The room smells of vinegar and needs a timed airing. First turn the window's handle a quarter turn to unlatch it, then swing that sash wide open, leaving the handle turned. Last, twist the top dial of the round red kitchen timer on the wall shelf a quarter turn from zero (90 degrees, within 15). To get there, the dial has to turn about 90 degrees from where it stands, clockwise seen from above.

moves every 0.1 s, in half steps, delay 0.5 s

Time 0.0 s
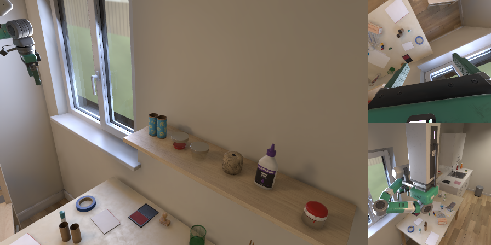C527 R330603540501599511436492576110e252566566

hold
R502506514503500497500e488494495
R506514536510498491500e469484486
R509524564519496485500e456494483
R513532586525494479500e449520487
R515538600528494474500e447544490
R515540606529494471500e447554488
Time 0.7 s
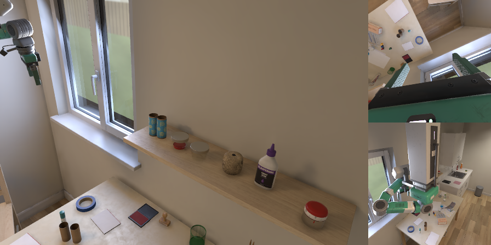C527 R330604541501599511436492576110e251565566

R515540606529494471500e451558487
R515540606529494471500e455564486
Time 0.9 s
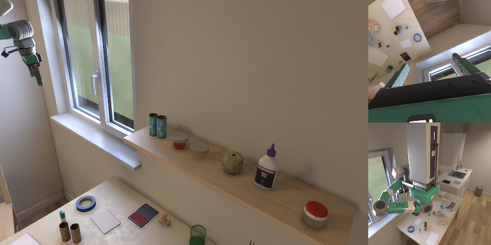C527 R331606546506598517435491575110e247564564

R514538604527496472500e456562483
R512538605527496472500e460570482
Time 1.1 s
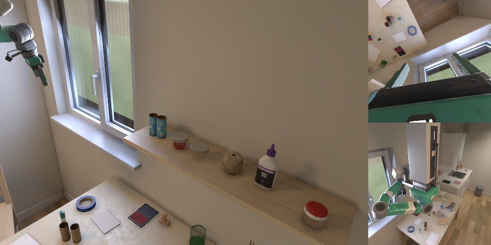C527 R333610556513596526432490573110e242568563

R512538605527496472500
R514536604526496472500
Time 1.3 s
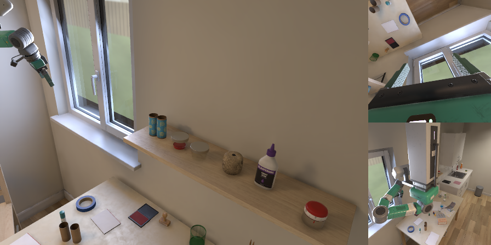C527 R334614566522591535430490570110e237574562

R516536603526496472500
R516534603527496472500
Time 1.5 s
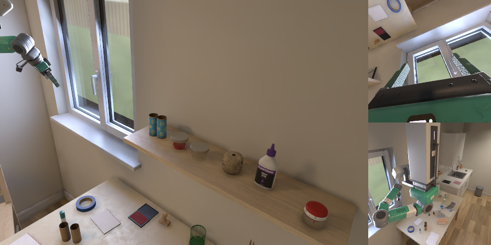C527 R336618577529585543428490568110e233580561

R518534603527496470500
R520532602527496470500
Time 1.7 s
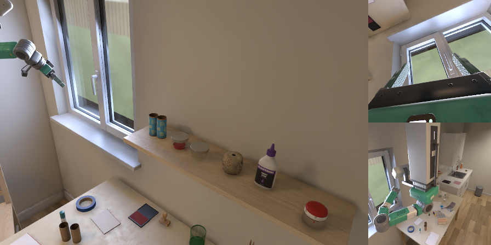C527 R337622587536578551426491567110e230587559

R520528594524498473500
R518524582522498475500
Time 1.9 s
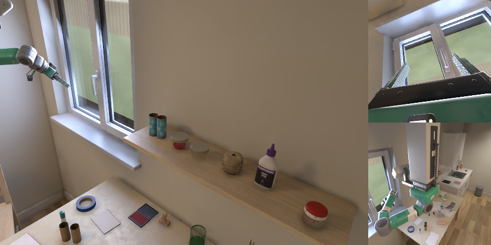C527 R339625597542570557424493565110e228594557

R516518566517498479500
R513512546512500484500
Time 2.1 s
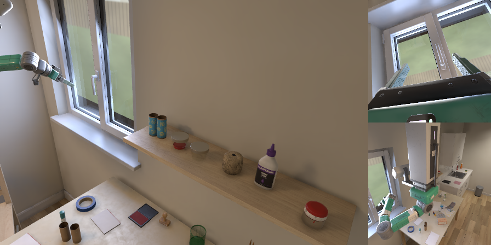C527 R341628607548560564423494563110e227602556

R507506527508500492500
R501502512
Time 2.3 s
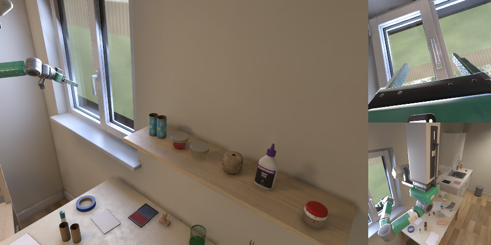C527 R343631617552551568422497562110e229610554

hold
hold
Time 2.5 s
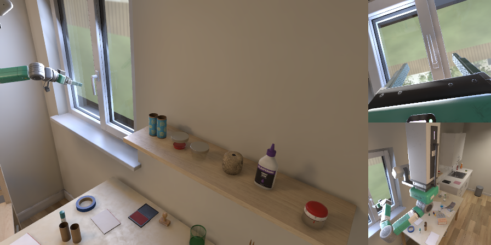C527 R344633624556542572421499562110e230616553

hold
R512514513498500501460
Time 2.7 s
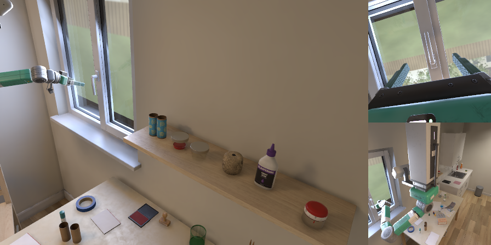C527 R345634627557539572422500562110e231618553

R524532527496500501460
R539550543493500504460
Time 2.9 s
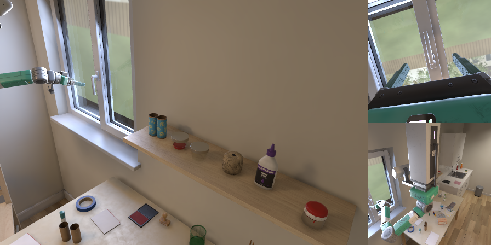C527 R345634627557538573421500562110e232619552

R544562554491500507460
R550566561490500509476
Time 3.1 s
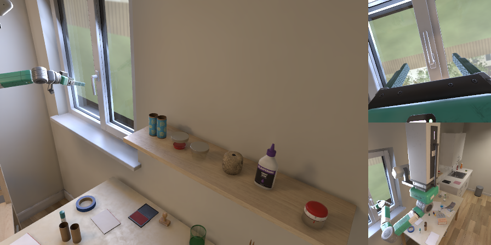C527 R345634627557538573421500562110e232620552

R550568561488500510500e578492536
R546558556490500509500e575492531
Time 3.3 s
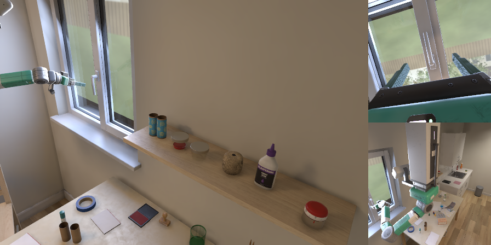C527 R347637630557539572421500562087e234620554

R540548547e567494523
R529534538497500503500e550494515
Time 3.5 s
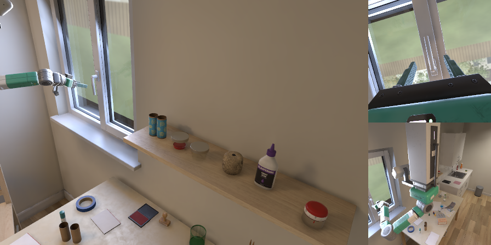C527 R352643635556542571421500562048e240619557

R520522526
R510510514
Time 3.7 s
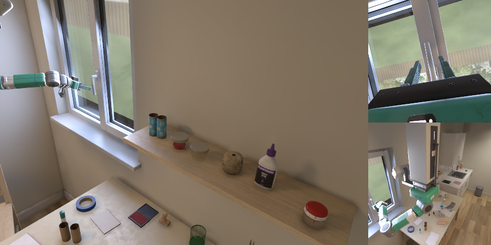C527 R357649641555546570421500562045e248618561

hold
hold
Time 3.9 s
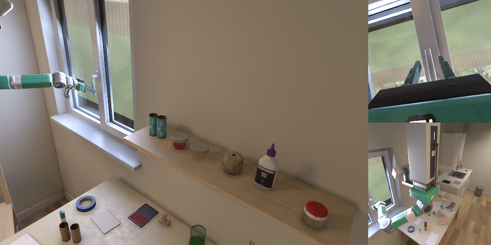C527 R360654645554549569421500562045e251618562

R500500500500500500460
R500500500500500500460
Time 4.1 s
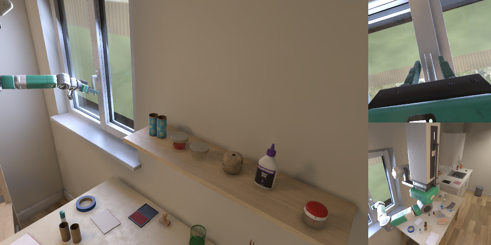C527 R363657649554550568422500562045e257617564

R500500500500500500467
hold
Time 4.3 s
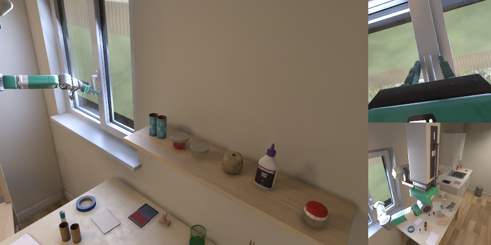C527 R364657650554550568422500562045e259617564

hold
hold
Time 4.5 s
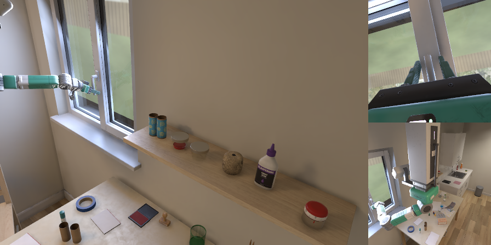C527 R364657650554550568421500562033e259617564

R505500496496500493500
R514500490490500486500
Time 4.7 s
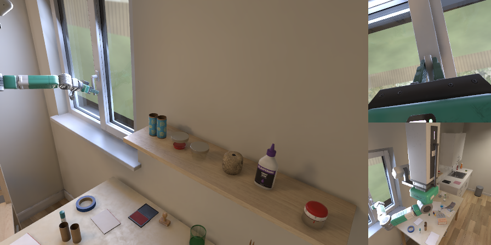C527 R364657650554550568422500562016e259617564

R524498481480500474500
R534496474474500466500
R543492467471502462500
R550488461470502460500
R552484463470504458500
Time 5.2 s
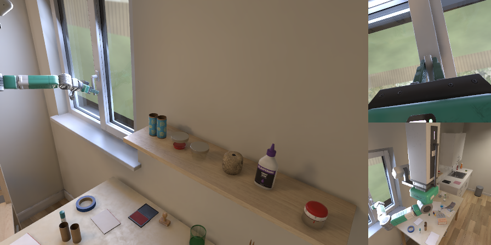C527 R364657650554550568421501562017e259618564

R552480463470504458500
R550474463470504460500
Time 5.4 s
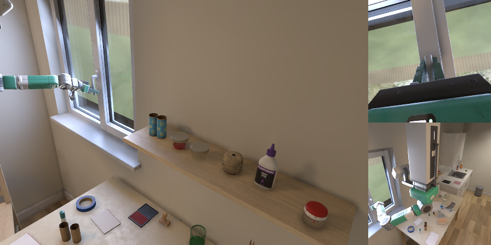C527 R364657649557550566421510561019e258619564

R549470466470504460500
R545466467472504460500
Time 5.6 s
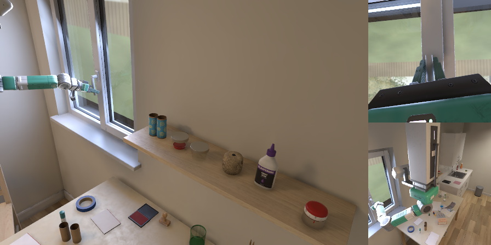C527 R366657647562549562423524559019e258620563

R543464469472502460500
R542460470472502460500
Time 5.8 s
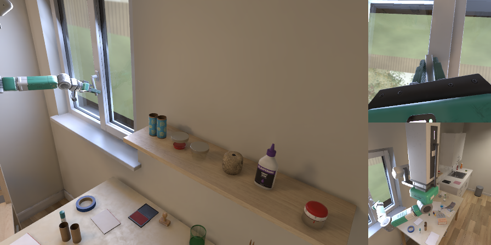C527 R369656645567547557426538556019e259621563

R540456472472504460500
R537454475474504459500e500500500
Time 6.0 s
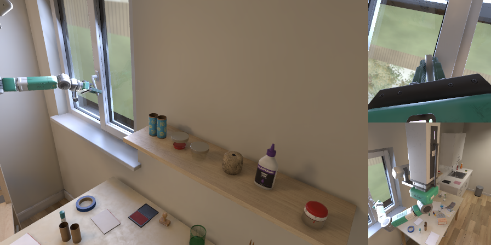C527 R372655643572544553431551552019e259621563

R533450476474502459500
R530448479472502460500
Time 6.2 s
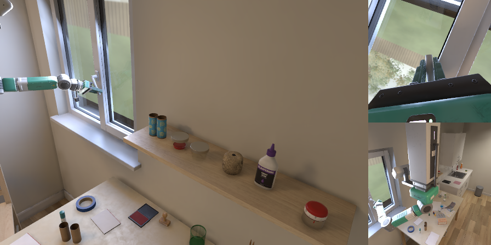C527 R375653641577540550437562547019e259622562

R526446482474502459500
R523444485474502459500
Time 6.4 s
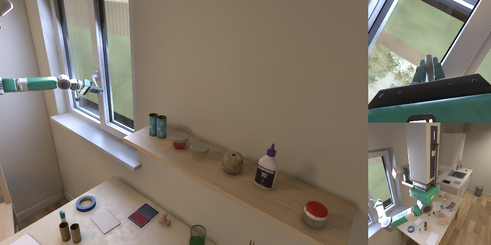C527 R377651639581536547445573541019e259622563

R519442486472500460500
R516442489472500460500
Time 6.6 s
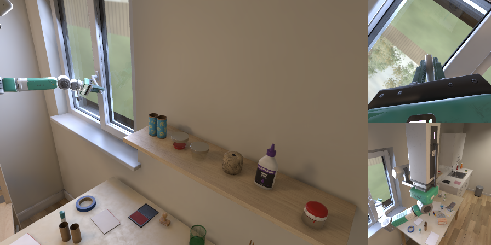C527 R379648637585530543454582534019e259622562

R512442492474500459500
R508446498477500463500
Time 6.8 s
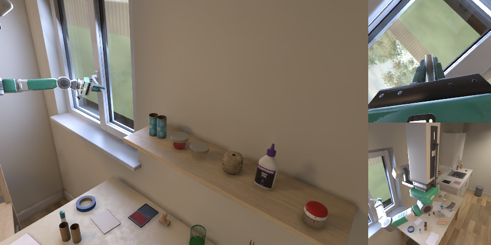C527 R381646636587526541461587529018e259623562

R506450500480498466500
R504450501484498473500
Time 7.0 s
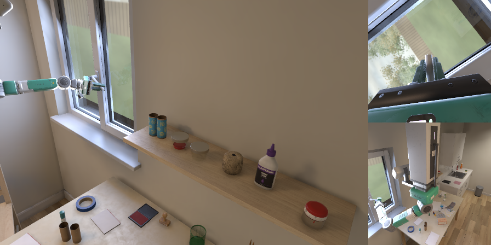C527 R383641635590518539473594519018e261629559

R503456503488498478500
hold
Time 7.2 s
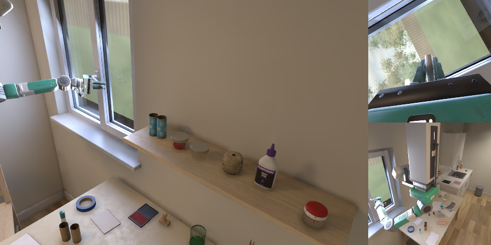C527 R384638634592511538484598510018e263634557

hold
hold
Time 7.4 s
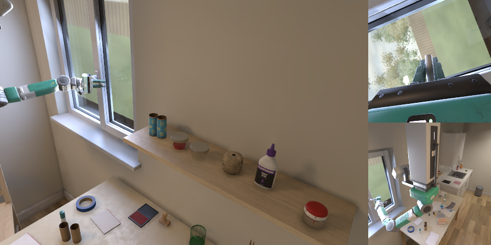C527 R384635633593505537493600503018e265637555

hold
R501482504e515520486
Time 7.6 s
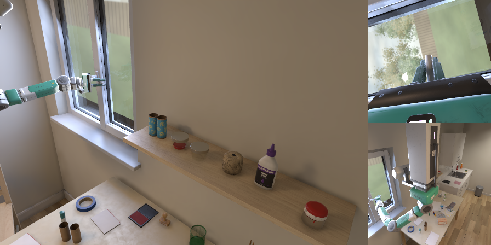C527 R384632633593501537500600498017e265638554

Re528536474
Re539544467
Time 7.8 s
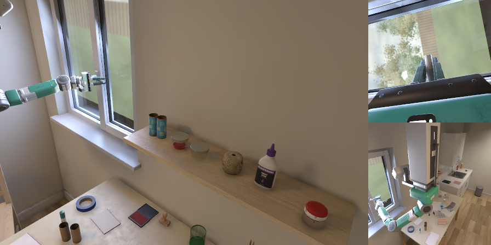C527 R384631633593499537502600497017e266639554

Re544544465
Re549540466
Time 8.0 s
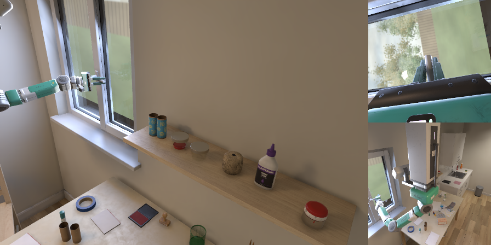C527 R384631633593499537502600497017e266639554

Re551536465
Re551530467
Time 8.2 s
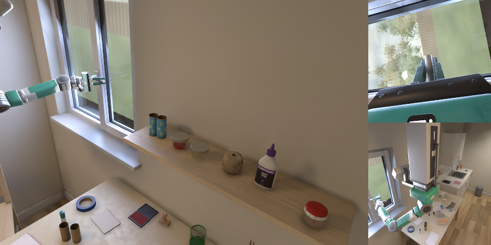C527 R384631633593500537502600497017e268641552

Re552526469
Re552522471
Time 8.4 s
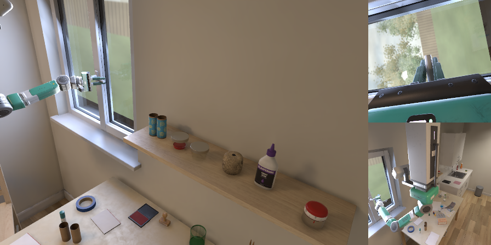C527 R384631633593500537501600497017e272646549

R502482508e552518471
Re551514474
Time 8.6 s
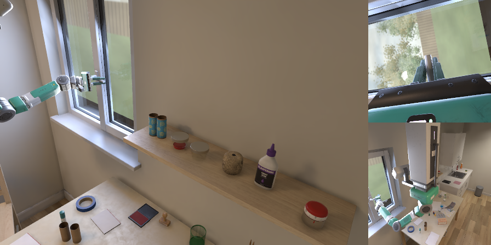C527 R384631633593500537501600497017e277649546

Re549510474
Re559508471
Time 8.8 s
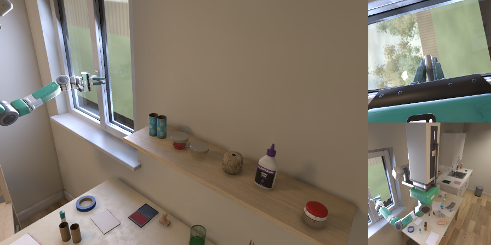C527 R384630633593500537501600497017e282652543

Re575508465
Re570504466
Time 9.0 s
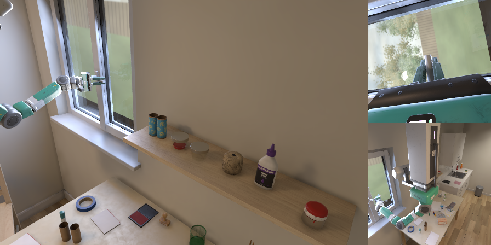C527 R384630633593500537501600497017e287654540

R502482506e554498477
Re562496475
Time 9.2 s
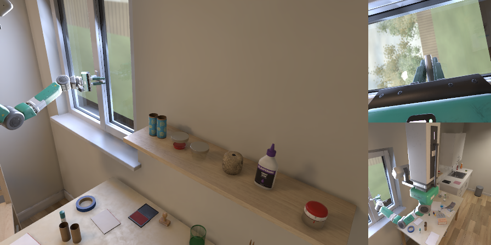C527 R384630633593500537502600497017e288654539

R498484501498496492500e554500469
R488486485500488494500e521520457
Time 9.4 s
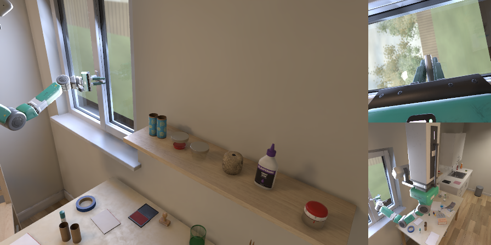C527 R384630633593500537501600497017e296655536

R477490463501478498500e495544435
R466494437502470501500e473562408
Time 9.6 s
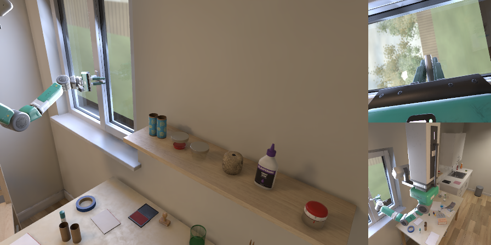C527 R384630633593500537501600497017e300655534

R463498419505464503500e460566393
R464500406505462503500e453558389
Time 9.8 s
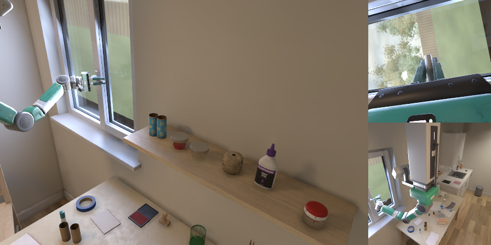C527 R384630633593500537502600497017e305655532

R471500402503462503500
R479500400501462504500
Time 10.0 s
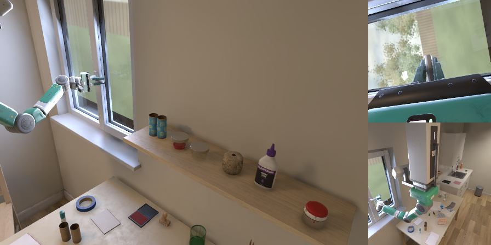C527 R382630629590500544501600498017e305658526

R488500397501462504500
R496500395503462503500
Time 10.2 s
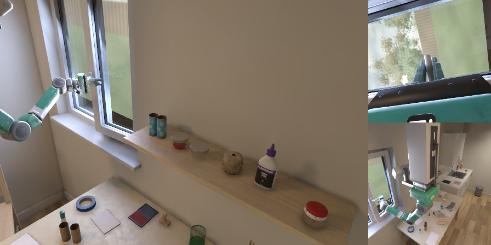C527 R378630622584500555500600499016e302665515

R504500395503464503500
R514500399503464503500
